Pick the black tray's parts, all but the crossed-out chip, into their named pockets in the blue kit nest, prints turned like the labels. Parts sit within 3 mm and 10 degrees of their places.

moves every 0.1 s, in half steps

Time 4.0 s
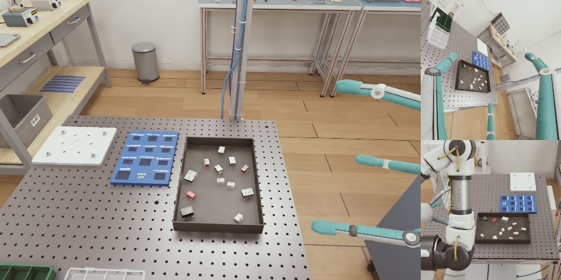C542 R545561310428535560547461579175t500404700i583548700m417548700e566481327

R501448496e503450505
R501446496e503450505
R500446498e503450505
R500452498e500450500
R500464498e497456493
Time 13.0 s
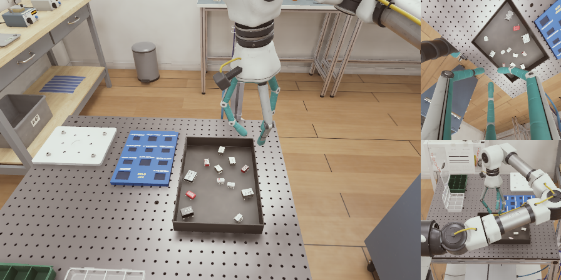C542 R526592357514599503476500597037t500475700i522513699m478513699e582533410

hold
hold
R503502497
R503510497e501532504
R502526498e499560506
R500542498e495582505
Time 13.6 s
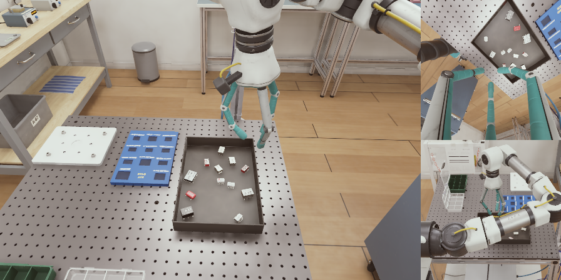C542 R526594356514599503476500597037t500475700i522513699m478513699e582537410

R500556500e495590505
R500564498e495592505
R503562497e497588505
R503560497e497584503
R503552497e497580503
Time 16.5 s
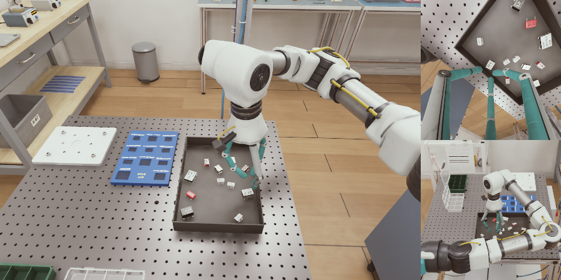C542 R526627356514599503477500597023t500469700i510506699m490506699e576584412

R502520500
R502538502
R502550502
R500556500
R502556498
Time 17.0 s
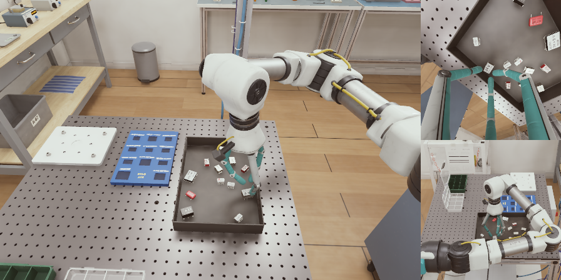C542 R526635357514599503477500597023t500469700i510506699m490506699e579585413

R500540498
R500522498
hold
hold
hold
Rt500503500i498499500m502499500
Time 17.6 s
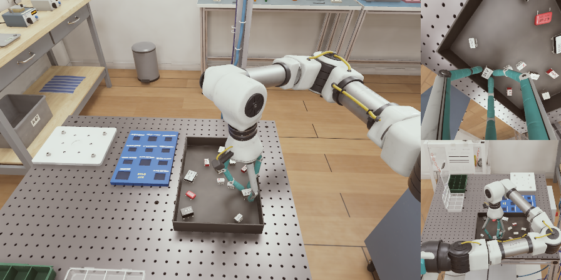C542 R526641357514599503476500597023t500469700i510506699m490506699e580586413

hold
Rt500503500
Rt500503500
Rt500503500
hold
Rt500502500
Rt500503500
hold
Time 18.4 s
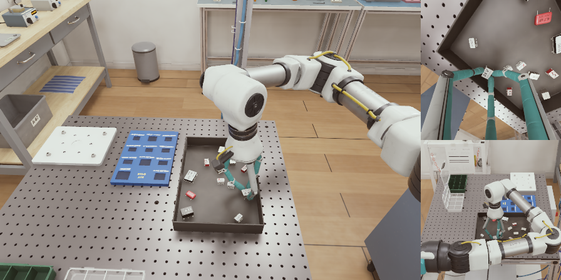C542 R526641357514599503477500597016t500475700i508505699m492505700e580586413

Rt500503499i499499500m500499500
Rt500503499i499498500m501498500
Rt500502499i499497500m501497500
Rm501496500
Ri500497500
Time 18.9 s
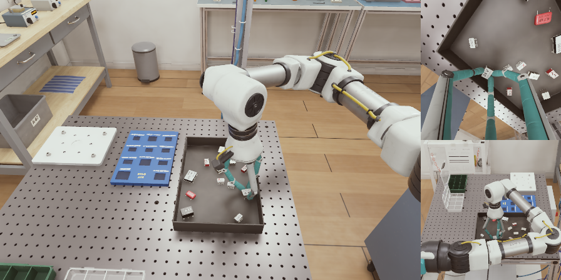C542 R526641357514599503477500597015t500475699i507504700m492504700e580586413

R502492498m501497499
R502482498i500497499m500498499
R500466498503500505500
R494450499503500513500
R484438501508502528500
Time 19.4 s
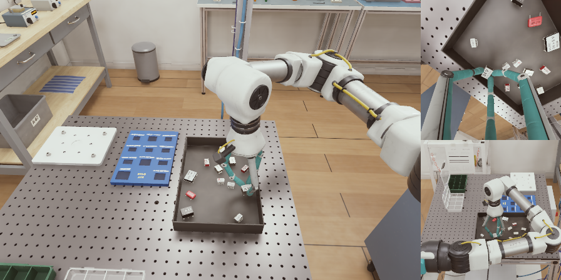C542 R524635358509599504477498597015t500475699i508504699m492504700e580585413

R468436505511504543500
R451448510513506554500
R436466513513508556500
R425482515508510547500
R419492515505510536500
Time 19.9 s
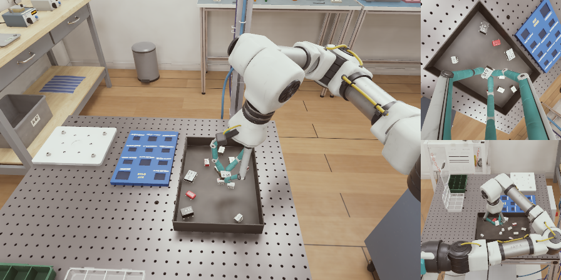C542 R511627361476596513485484597015t500475699i508504699m492504700e585582414

R415496517499510522500
R414498518497510512500
R414498518495512505500e463504492
R412498518494512501500e453500488
R410496520493512494500e437500480
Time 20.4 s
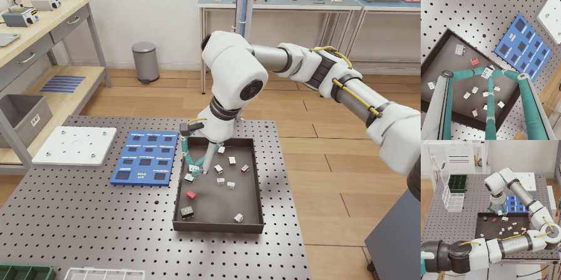C542 R489627366469594512495485599015t500475699i508504699m492504700e577583412

R408496521491512484500
R406502521488512469500
R404510520485512456500
R412520518484510450500
R425530515485508448500e379486423
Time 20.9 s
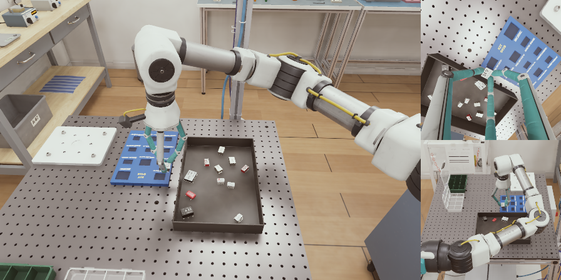C542 R471630370499600503501497600015t500475699i508503699m492504700e553584402

R451534508490506459500e415478439
R472532504495504474500e449478460
R491526502498502489500
R500518502
R500510498
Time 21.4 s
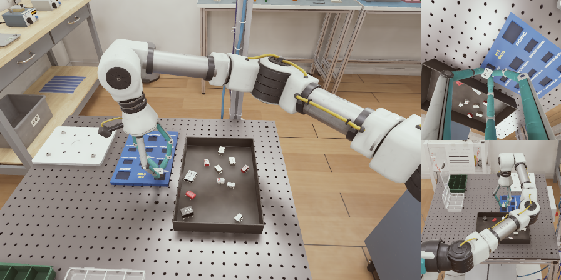C542 R466636371515599499503501600015t500475699i508503699m492504700e541581393

R502504498
hold
hold
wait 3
R504500501
R503504505
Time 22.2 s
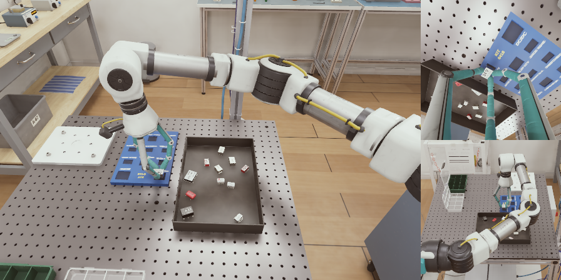C542 R466637371514599499503500600015t500475699i508503699m492504700e541581393

R503508505
R502510500500502500500
R502510498
R503508497
hold
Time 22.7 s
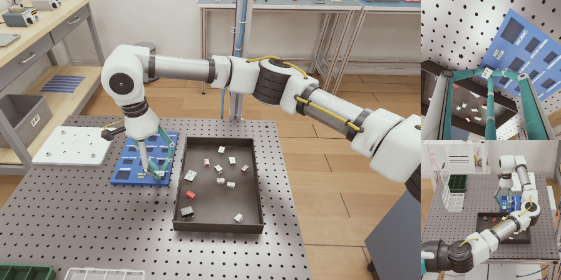C542 R467640372515599499504500600015t500475699i508503699m492504700e542583394

hold
hold
Rt500497500i502501500m498501500
hold
Rt500497500
Rt500497500i502501500m498501500
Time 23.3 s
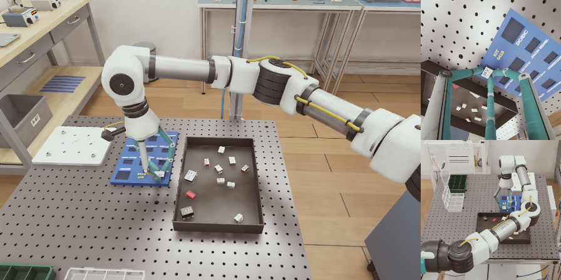C542 R467640372515599499504500600020t500472700i509504699m491505700e542583394

Ri502502500m498502500
hold
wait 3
R502488498
R502480498502500500500
R507466497505502507500
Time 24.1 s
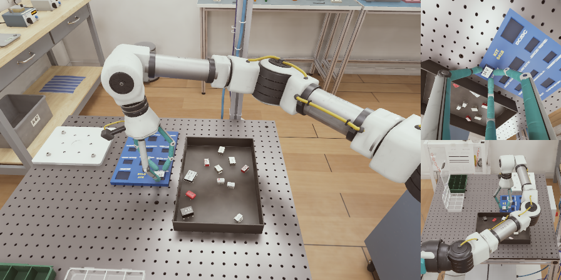C542 R467639372515599499504500600025t500469700i511506700m489506700e542582394

R517458497509506514500
R538456502518520532500
R560462505523534548500
R584474508522548560500
R598486511514558560500
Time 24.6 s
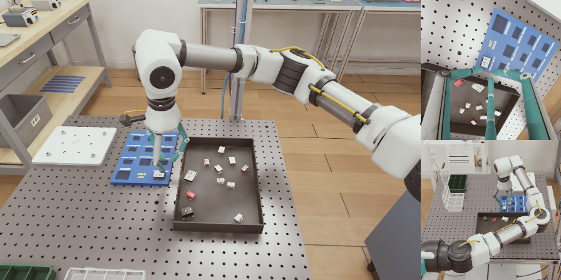C542 R474631374490599512523491597025t500469700i511506700m489507700e558581405

R601496514501564551500
R601500515488566538500
R599498517476566528500
R599498517469566520500
R598498519465564513500
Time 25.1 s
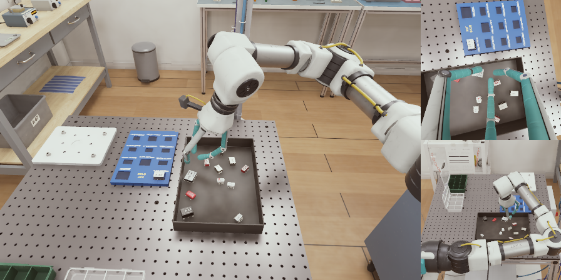C542 R494631378467593516567511573025t500469700i511506700m489507700e589582415

R596498521462564504500
R593496524455564488500
R587496525451564473500
R572496526448556456500
R559496523452546449500
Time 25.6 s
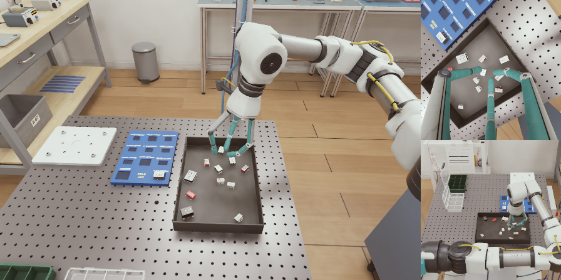C542 R514631383481598498594518528025t500469700i511506700m489507700e608581416

R538496514463530455500
R523496507478518469500
R512496501489508483500
hold
R502498498
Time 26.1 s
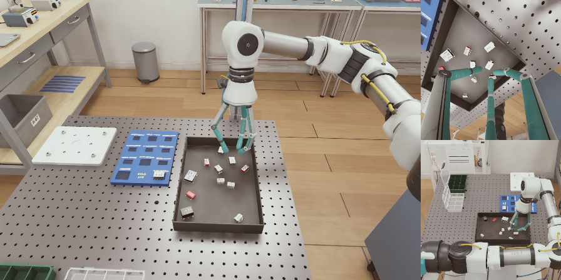C542 R521631384502598481599500511025t500469700i511506700m489507700e604581416

hold
hold
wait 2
R500506498
R500514498
R500528498
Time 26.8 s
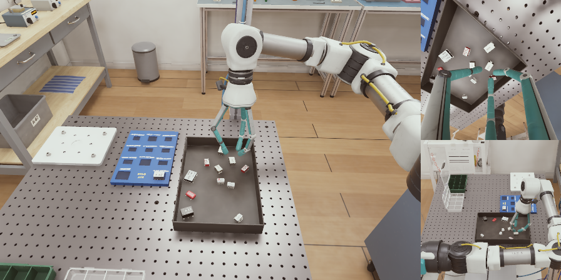C542 R521632384502598481599500511025t500469700i511506700m489507700e604581416

R500534498
R502540498
R502540498
R502530498
R500516498
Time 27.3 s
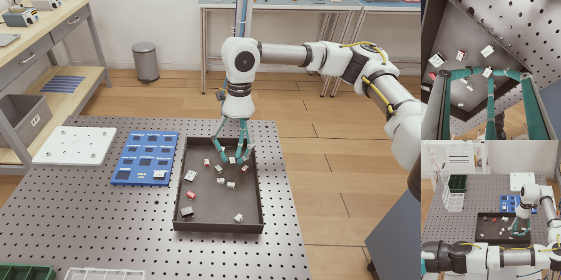C542 R521641384502598481599500511025t500469700i511506700m489507700e605582416

R500506498
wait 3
Rt500502500i498499500m502499500
hold
Rt500502500m502499500
Rt500502500i498499500m502499500
Rt500502500i498499500m502499500
Rt500502500
Rt500502500
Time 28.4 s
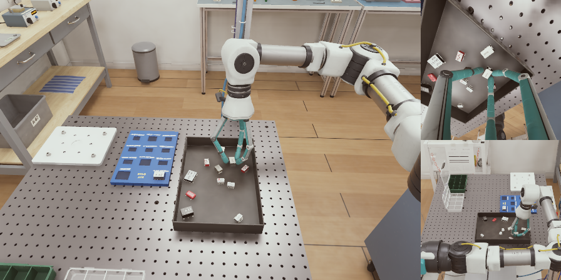C542 R521642384502598481599500511017t500474699i508504699m492505700e606582416

Rt500502500
Rt500502500
Rt500502500
Rt500503500
hold
Rt500503500
R503496497
R503490497
R500482498t500503500i499499500m500499500
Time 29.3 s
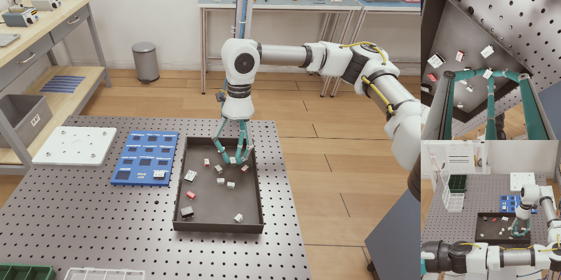C542 R521641384502598481599500511014t500478700i508505700m492505700e606582416

R497466497505504505500i499498500m501498500
R489454496510510510500m501497500
R467446491520528521500t500503499i499497499m501496499
R444448486529546529500t500504499i499496499
R412462483529564537500
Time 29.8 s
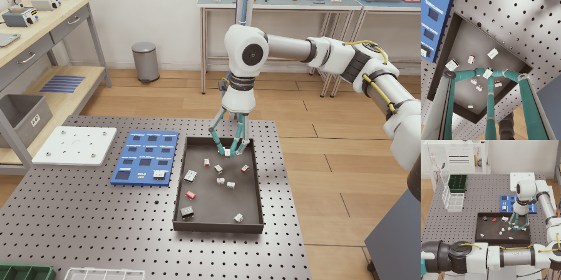C542 R515633384490599492600510498013t500478700i507504700m492504700e604581416

R389478482524576540500t500505499m501498499
R375490483512582539500i500498499e421504497
R368494484501584535500e404502490
R368496488489584530500e401500485
R368496488484584527500e392500477
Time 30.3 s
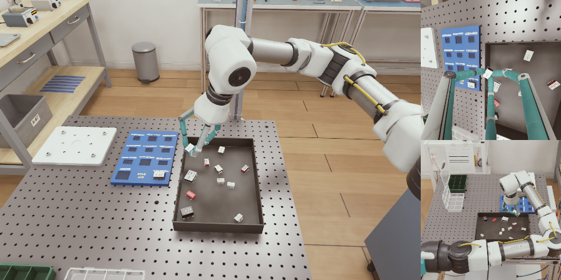C542 R486630383467593514575535444013t500479700i508504699m493504699e585582414

R367498490478582524500
R365496490473580521500
R365500492467580511500
R364504493459578501500
R376512496457568489500
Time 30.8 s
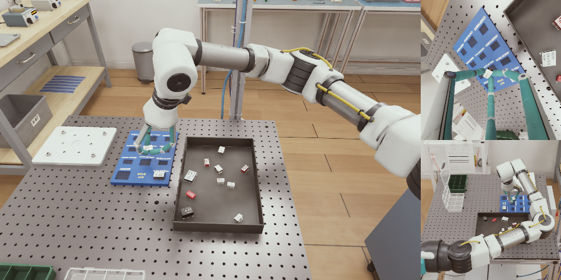C542 R456630381467593515524524406013t500479700i508504699m493504699e559583405

R396520498457558483500
R431524499467540483500
R461526500478524487500
R486522499
R498514498
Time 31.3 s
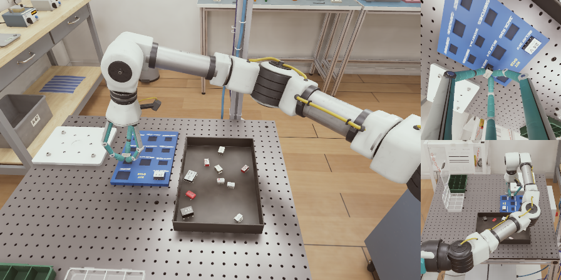C542 R441636380481598501497500400013t500479700i508504699m493504699e541584393

R503506497
hold
R502498498
hold
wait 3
R502498498500502500500
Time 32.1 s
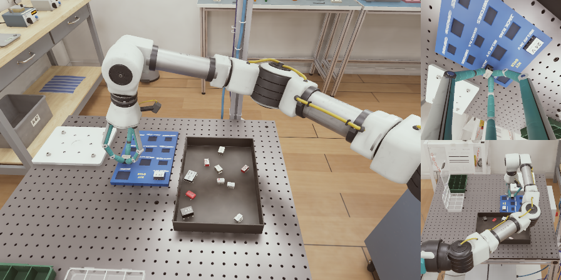C542 R441638380481598501496500400013t500479700i508504699m493504699e542585394

R502502500
R502506500
R502508498
R502506498
R502506498
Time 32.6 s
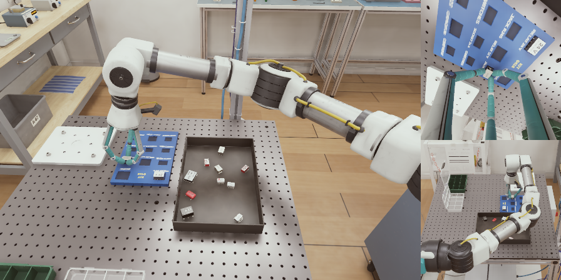C542 R441639381481598501495500400013t500479700i508504699m493504699e542585394

hold
hold
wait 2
Rt500498500i502501500m498501500
Rt500498499
hold
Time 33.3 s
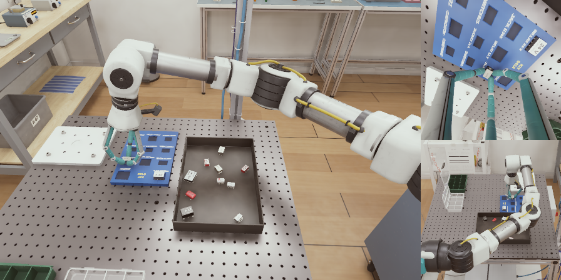C542 R441640381481598501495500400016t500477700i509505699m492505699e542586394

Rt500498500i501501500m498501500
Rt500496501m498501500
Rt500496500m498501500
Ri501500500
Rt500498500
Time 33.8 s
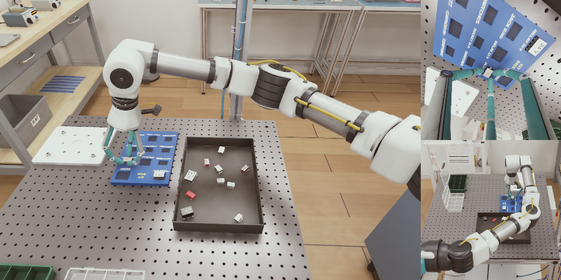C542 R441640381481598501495500400021t500473700i510506699m489507699e542586394

Rt500496500i501501500
hold
Rt500497500
Rt500497500
hold
R503496497
R503488497
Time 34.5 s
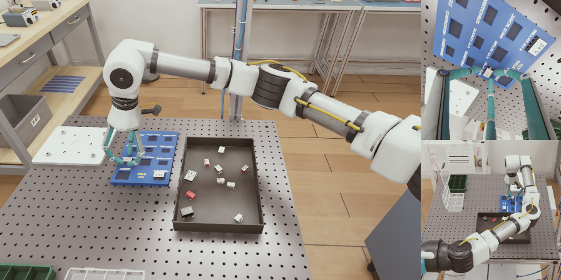C542 R441640381481598501495500400027t500467700i511507699m489507699e542586394

R505478497
R508466493503500503500
R515458487507498508500
R533456468513496515500e535488528
R556462451518492520500e558490543
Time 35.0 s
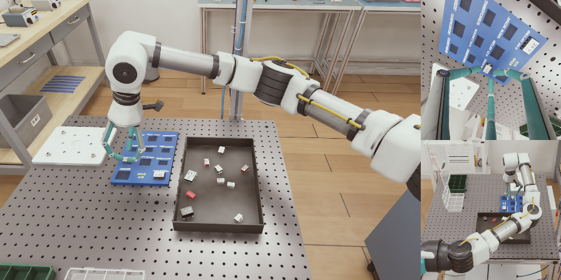C542 R443634379477597504496503400027t500466700i511507699m489507699e544584396

R581476429520486523500
R594488416518482522500
R601496411511478517500
R603498410506476511500
R603500410503476507500
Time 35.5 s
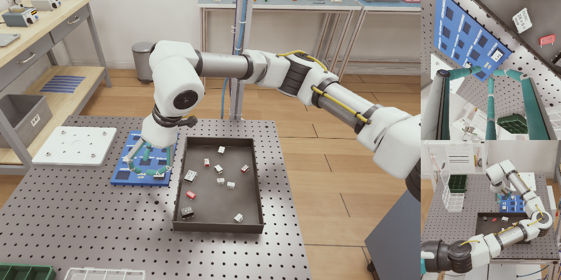C542 R461630363461591511508516402027t500466700i511507699m489507699e559583405

R603500410499476504500
R601498409494476499500
R596496414489476496500
R586498424484476490500
R570498439481478486500
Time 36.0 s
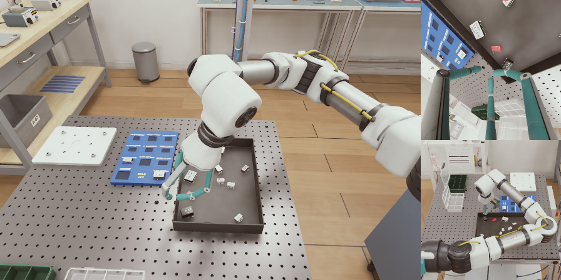C542 R482631343459591500525511404027t500466700i511507699m489507699e567584409

R548496457481484486500
R528496475486490489500
hold
R505498495497498497500
hold
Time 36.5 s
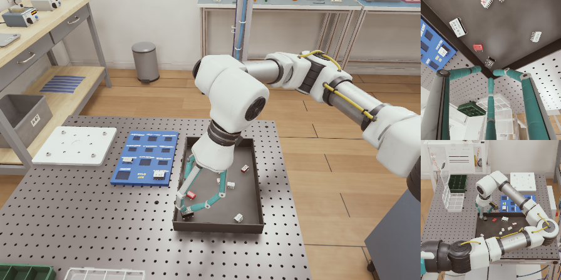C542 R489631337466593489533501406027t500466700i511507699m489507699e570585410

hold
hold
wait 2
R500504498
R500514498e511500504
R500526498e513500505
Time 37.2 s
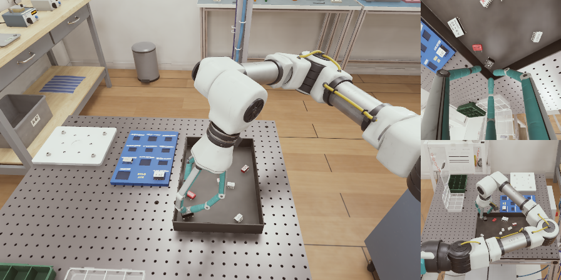C542 R489632337466593488533500406027t500466700i511507699m489507699e570585410

R502534498
R502540498
R502540498
R502530498
R503516497
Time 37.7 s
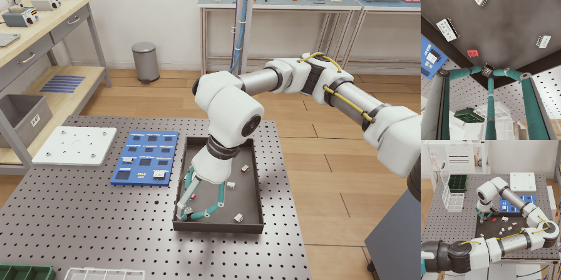C542 R489640337466593488533500406027t500466700i511507699m489507699e572586411

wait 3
Rt500503500i498499500m502499500
hold
Rt500503500
Rt500503500i498499500m502498500
Rt500503500i498499500
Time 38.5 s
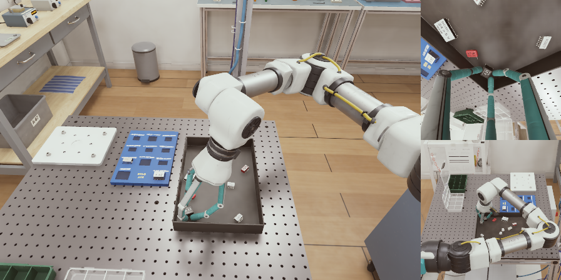C542 R489641337466593488533500406022t500470700i509506699m491506699e572586411

Rt500503500i498499500
Rt500503500m501500500
Rt500503500
Rt500503500
Rt500504500
